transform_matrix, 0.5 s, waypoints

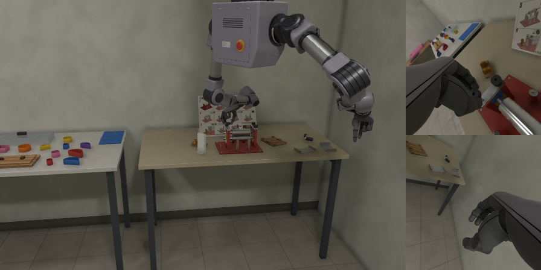R 321 -385 312, 0 0 -100, 94 34 0, 36, tips 15 21 125, 23 72 126, 5 72 125, -11 40 66, -27 38 59. L 274 411 186, -1 1 -100, 69 -73 -2, 18, tips 16 -30 124, 22 -64 125, 5 -64 125, -12 -43 56, -28 -40 51. Base. Camera -1059 -1083 822, 57 75 -34, 80 -60 0
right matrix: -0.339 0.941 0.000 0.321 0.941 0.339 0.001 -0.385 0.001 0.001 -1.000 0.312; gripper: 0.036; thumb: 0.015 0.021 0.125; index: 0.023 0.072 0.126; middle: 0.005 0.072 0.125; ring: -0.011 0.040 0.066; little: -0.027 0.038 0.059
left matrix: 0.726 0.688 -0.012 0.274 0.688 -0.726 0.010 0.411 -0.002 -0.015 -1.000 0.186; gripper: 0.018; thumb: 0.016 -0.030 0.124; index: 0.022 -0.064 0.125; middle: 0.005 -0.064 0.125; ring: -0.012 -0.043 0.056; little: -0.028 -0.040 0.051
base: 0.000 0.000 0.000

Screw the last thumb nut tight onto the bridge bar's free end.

right ring: -0.012 0.040 0.066
left matrix: 0.749 0.662 -0.003 0.275 0.662 -0.749 0.022 0.410 0.012 -0.018 -1.000 0.173; gripper: 0.003; thumb: 0.017 -0.045 0.119; index: 0.021 -0.056 0.123; middle: 0.005 -0.055 0.122; little: -0.027 -0.039 0.051
